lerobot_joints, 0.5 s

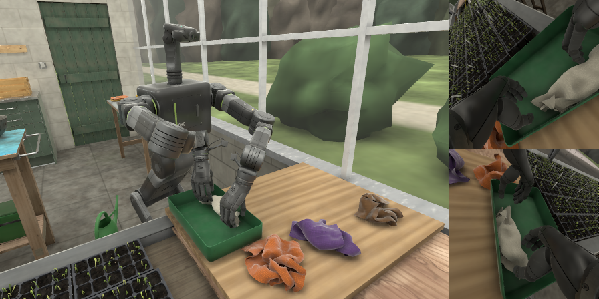R joints 90 14 -118 136 -122 101 4, 279 -78 832, 5 21 -98, 59 -79 -14, 50, tips 15 14 124, 21 79 125, 4 80 125, -13 79 122, -28 82 109. L joints 76 -4 -84 59 90 -71 -48, 459 -129 831, 5 22 -97, 30 93 22, 38, tips 15 -20 125, 21 -73 125, 4 -73 126, -13 -74 122, -28 -76 109. Torso joints 281. Base. Camera 983 -700 1379, -66 66 -36, 72 69 -4
{"right_j1.pos": 90.0, "right_j2.pos": 14.3, "right_j3.pos": -118.3, "right_j4.pos": 135.7, "right_j5.pos": -122.0, "right_j6.pos": 101.4, "right_j7.pos": 3.5, "right_grip.pos": 52, "right_thumb_x.pos": 14.7, "right_thumb_y.pos": 14.2, "right_thumb_z.pos": 124.2, "right_index_x.pos": 21.2, "right_index_y.pos": 79.3, "right_index_z.pos": 125.2, "right_middle_x.pos": 4.0, "right_middle_y.pos": 79.6, "right_middle_z.pos": 125.2, "right_ring_x.pos": -12.5, "right_ring_y.pos": 79.4, "right_ring_z.pos": 121.8, "right_little_x.pos": -27.6, "right_little_y.pos": 81.5, "right_little_z.pos": 109.5, "left_j1.pos": 75.9, "left_j2.pos": -3.9, "left_j3.pos": -84.5, "left_j4.pos": 59.0, "left_j5.pos": 90.5, "left_j6.pos": -70.8, "left_j7.pos": -48.5, "left_grip.pos": 39, "left_thumb_x.pos": 14.9, "left_thumb_y.pos": -20.4, "left_thumb_z.pos": 124.6, "left_index_x.pos": 21.1, "left_index_y.pos": -73.2, "left_index_z.pos": 125.3, "left_middle_x.pos": 3.5, "left_middle_y.pos": -73.0, "left_middle_z.pos": 125.8, "left_ring_x.pos": -12.9, "left_ring_y.pos": -73.8, "left_ring_z.pos": 122.0, "left_little_x.pos": -27.5, "left_little_y.pos": -75.5, "left_little_z.pos": 109.0, "t1.pos": 281.1, "forward.pos": 0.0, "left.pos": 0.0, "turn_left.pos": 0.0}

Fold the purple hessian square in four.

{"right_j1.pos": 93.1, "right_j2.pos": 14.2, "right_j3.pos": -118.1, "right_j4.pos": 136.7, "right_j5.pos": -119.5, "right_j6.pos": 100.2, "right_j7.pos": 3.8, "right_grip.pos": 52, "right_thumb_x.pos": 14.7, "right_thumb_y.pos": 14.2, "right_thumb_z.pos": 124.2, "right_index_x.pos": 21.1, "right_index_y.pos": 79.3, "right_index_z.pos": 125.1, "right_middle_x.pos": 4.0, "right_middle_y.pos": 79.7, "right_middle_z.pos": 125.1, "right_ring_x.pos": -12.5, "right_ring_y.pos": 79.5, "right_ring_z.pos": 121.8, "right_little_x.pos": -26.8, "right_little_y.pos": 80.9, "right_little_z.pos": 109.3, "left_j1.pos": 77.1, "left_j2.pos": -3.9, "left_j3.pos": -83.8, "left_j4.pos": 59.5, "left_j5.pos": 91.0, "left_j6.pos": -71.9, "left_j7.pos": -47.8, "left_grip.pos": 39, "left_thumb_x.pos": 15.0, "left_thumb_y.pos": -20.2, "left_thumb_z.pos": 124.6, "left_index_x.pos": 21.0, "left_index_y.pos": -73.2, "left_index_z.pos": 125.3, "left_middle_x.pos": 3.6, "left_middle_y.pos": -73.1, "left_middle_z.pos": 125.8, "left_ring_x.pos": -12.9, "left_ring_y.pos": -73.9, "left_ring_z.pos": 121.9, "left_little_x.pos": -27.5, "left_little_y.pos": -75.7, "left_little_z.pos": 109.0, "t1.pos": 280.5, "forward.pos": 0.0, "left.pos": 0.0, "turn_left.pos": 0.0}
